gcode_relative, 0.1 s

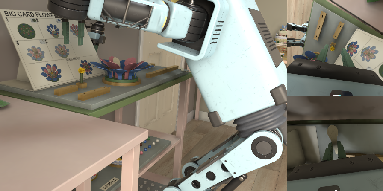R 684 -120 876, 12 11 -99, 22 -97 -8, 15. L 459 286 991, 0 0 -100, 98 22 0, 42. Base. Camera -244 1119 1085, 44 -86 -25, -88 -47 5

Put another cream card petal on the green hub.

T1 G91 G1 X0.0 Y-0.2 Z12.4 A0.3 B0.0 C0.2 S13.7
